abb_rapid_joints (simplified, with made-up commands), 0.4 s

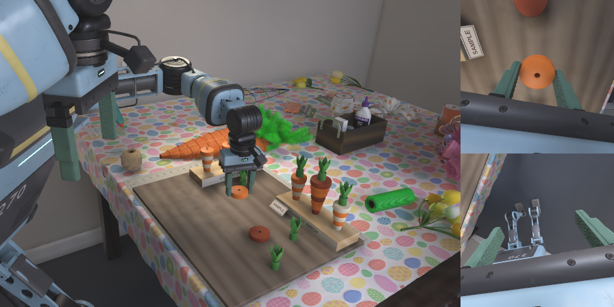R joints 159 43 -81 103 -50 115 -109, 378 -210 454, 0 0 -100, 0 -100 0, 110. L joints 123 47 -100 94 92 -83 -18, 548 269 111, 0 -1 -100, -91 -42 0, 50. Torso joints 375. Base. Camera 610 -663 704, -9 88 -46, 99 12 5
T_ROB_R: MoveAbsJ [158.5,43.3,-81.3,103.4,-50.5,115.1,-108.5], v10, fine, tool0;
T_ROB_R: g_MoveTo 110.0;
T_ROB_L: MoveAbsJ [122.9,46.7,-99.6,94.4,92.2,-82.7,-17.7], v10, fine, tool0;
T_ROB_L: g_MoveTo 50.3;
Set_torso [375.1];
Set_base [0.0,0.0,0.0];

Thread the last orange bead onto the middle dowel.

T_ROB_R: MoveAbsJ [158.0,43.5,-81.5,103.9,-50.7,114.7,-108.5], v10, fine, tool0;
T_ROB_L: MoveAbsJ [125.9,58.2,-98.6,95.3,93.8,-86.7,-25.5], v300, fine, tool0;
T_ROB_L: g_MoveTo 40.9;
Set_torso [378.6];
Set_base [0.0,-0.1,0.0];
